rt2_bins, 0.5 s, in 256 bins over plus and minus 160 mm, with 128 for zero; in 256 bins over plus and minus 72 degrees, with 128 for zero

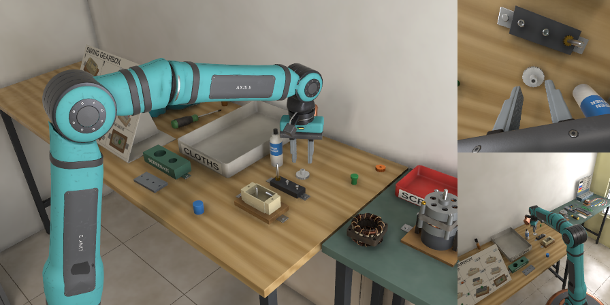R 728 -168 61, 0 0 -100, -51 86 0, 32. Camera -139 -850 762, 57 64 -52, 71 -70 -9

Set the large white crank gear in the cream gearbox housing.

0 128 128 103 128 128 128 180
